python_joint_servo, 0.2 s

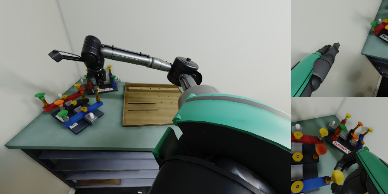R joints 104 65 -85 112 64 -90 77, 526 -285 1025, -3 5 -100, 85 -52 -6, 26, tips 15 26 124, 24 66 125, 6 66 125, -10 43 56, -22 42 51. L joints 121 51 -67 124 89 -105 71, 392 125 1190, 0 1 -100, -100 0 0, 29, tips 55 -104 74, 27 -143 97, 4 -154 102, -18 -145 97, -39 -120 88. Torso joints 235. Base. Head -55 31. Camera 112 -74 1302, 41 -70 -58, -81 -57 11
right.servo_j([1.823, 1.140, -1.491, 1.963, 1.115, -1.571, 1.348])
right.gripper.move(0.026)
right.move_thumb(0.015, 0.026, 0.124)
right.move_index(0.024, 0.066, 0.125)
right.move_middle(0.006, 0.066, 0.125)
right.move_ring(-0.010, 0.043, 0.056)
right.move_little(-0.022, 0.042, 0.051)
left.servo_j([2.106, 0.888, -1.176, 2.171, 1.551, -1.833, 1.246])
left.gripper.move(0.029)
left.move_thumb(0.055, -0.104, 0.074)
left.move_index(0.027, -0.143, 0.097)
left.move_middle(0.004, -0.154, 0.102)
left.move_ring(-0.018, -0.145, 0.097)
left.move_little(-0.039, -0.120, 0.088)
torso.move(0.235)
base.move(0.000, 0.000, 0.000)
head.move(-0.961, 0.550)

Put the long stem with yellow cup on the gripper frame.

right.servo_j([1.813, 1.142, -1.494, 1.966, 1.105, -1.562, 1.354])
right.gripper.move(0.010)
right.move_thumb(0.016, 0.035, 0.122)
right.move_index(0.023, 0.062, 0.124)
right.move_middle(0.006, 0.062, 0.124)
right.move_little(-0.021, 0.041, 0.051)
left.move_index(0.027, -0.143, 0.098)
left.move_middle(0.004, -0.153, 0.103)
left.move_little(-0.040, -0.123, 0.085)
